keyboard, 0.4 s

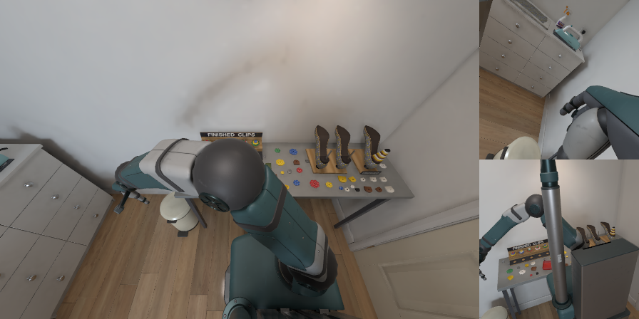R -407 580 266, 0 100 0, -93 0 38, 63, tips 15 -7 124, 15 99 125, 6 43 75. Base. Camera 802, 0 79 61, 100 0 0

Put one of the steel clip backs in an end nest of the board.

> d36 f16 w45 i1 e5 j1 x27 thumb 1 14 -13 index 1 -15 -16
